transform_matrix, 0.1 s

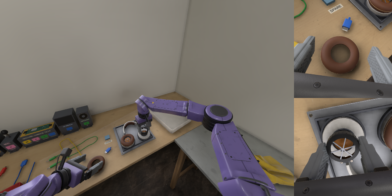R 560 -186 60, 0 0 -100, -13 99 0, 54. L 470 121 63, 60 -51 -62, -65 -76 0, 94. Base. Camera 134 -34 571, 80 -32 -51, -38 -93 0
right matrix: -0.992 -0.128 0.001 0.560 -0.128 0.992 0.001 -0.186 -0.001 0.001 -1.000 0.060; gripper: 0.054
left matrix: 0.471 -0.651 0.595 0.470 -0.409 -0.759 -0.506 0.121 0.782 -0.005 -0.624 0.063; gripper: 0.094
base: 0.000 0.000 0.000

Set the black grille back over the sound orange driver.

right matrix: -0.992 -0.128 0.002 0.560 -0.128 0.992 0.001 -0.186 -0.002 0.001 -1.000 0.055; gripper: 0.049
left matrix: 0.472 -0.650 0.595 0.470 -0.409 -0.760 -0.505 0.122 0.781 -0.005 -0.625 0.063
